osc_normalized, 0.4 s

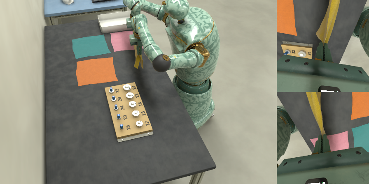R 443 -101 167, 1 1 -100, 100 -9 1, 2. L 465 82 167, 0 0 -100, -100 9 0, 3. Base. Camera 782 1254 1078, -18 -67 -72, -97 26 0

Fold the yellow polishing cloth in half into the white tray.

[-0.030, 0.062, 0.037, 0.001, -0.002, -0.313, 0.92, 0.191, 0.009, 0.033, 0.006, -0.015, -0.320, 0.90, 0.000, 0.000, 0.000]
